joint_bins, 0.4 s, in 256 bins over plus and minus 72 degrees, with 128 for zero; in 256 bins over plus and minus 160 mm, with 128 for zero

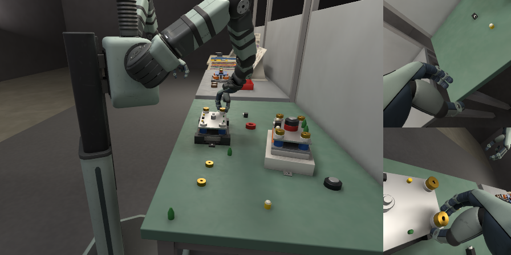R joints 132 12 24 108 -13 -28 -85, 425 -29 940, 0 0 -100, -16 99 0, 33, tips 13 16 104, 20 62 105, 6 62 105, -8 34 55. L joints 163 16 -55 127 -43 -14 -59, 374 388 1016, 0 0 -100, -94 34 -1, 37, tips 12 -15 105, 20 -64 105, 5 -64 105, -8 -34 55. Torso joints 723. Base. Camera -75 -910 1248, 35 86 -37, 93 -37 1

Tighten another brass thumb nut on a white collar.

116 105 123 92 110 69 82 79 127 131 128 128 124 128 128 124 128 128 128 128 128 128 128 128 128 128 128 118 128 128 128 128 128 128 128 128 128 128 128 128 128 128 128 128
